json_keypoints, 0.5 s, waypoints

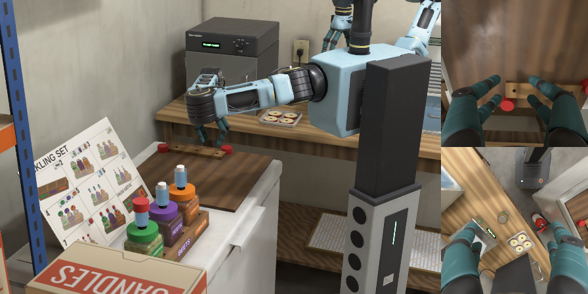R 348 -219 358, 0 0 -100, 0 100 0, 112, tips 19 -66 131, 19 66 131, -19 66 131, -19 -66 131. L 421 295 103, 0 -1 -100, 80 60 -1, 43, tips 18 30 131, 19 -30 131, -19 -30 131, -19 30 131. Base. Camera -1202 1355 905, 76 -51 -40, -56 -83 0
{"right": {"points": [347.9, -218.5, 478.1, 347.9, -284.4, 358.1, 348.0, -152.7, 358.1], "thumb": [18.6, -65.9, 131.2], "index": [18.6, 65.7, 131.2], "middle": [-18.6, 65.7, 131.2], "ring": [-18.6, -65.7, 131.2]}, "left": {"points": [421.5, 296.4, 222.8, 446.3, 314.3, 102.5, 395.8, 276.1, 103.1], "thumb": [18.3, 29.8, 131.0], "index": [18.6, -29.6, 131.1], "middle": [-18.6, -29.5, 131.1], "ring": [-18.6, 30.1, 131.2]}, "base": [0.0, 0.0, 0.000]}

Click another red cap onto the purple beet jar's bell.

{"right": {"points": [348.1, -220.0, 477.9, 347.9, -285.6, 357.8, 348.0, -153.9, 358.0]}, "left": {"points": [465.3, 201.7, 177.5, 494.2, 214.6, 57.5, 435.9, 189.3, 57.6], "thumb": [18.3, 30.0, 131.0], "index": [18.6, -29.9, 131.1], "middle": [-18.6, -29.3, 131.6], "ring": [-18.6, 30.4, 131.2]}, "base": [0.0, 0.1, 0.000]}
